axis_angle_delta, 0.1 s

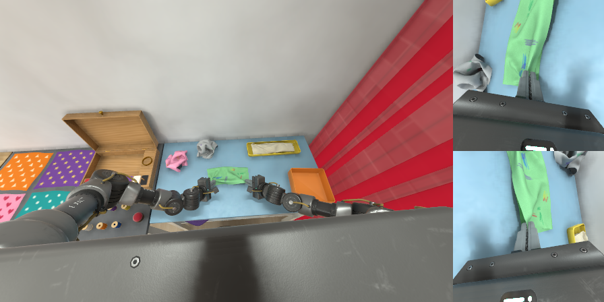R 427 -150 29, 60 42 -68, 75 -1 66, 2. L 437 41 29, 59 -43 -69, -76 1 -66, 2. Base. Head -5 57. Camera 119 -6 838, 54 -5 -84, -9 -100 0

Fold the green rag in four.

right position: -0.1 0.0 -0.2; rotation: -0.08 -1.00 0.00 1.0; gripper: 0.0
left position: -0.1 -0.1 -0.3; rotation: -0.08 -1.00 0.00 1.0; gripper: 0.0
base: 0.0 0.0 0.0
head: 0.1 0.0
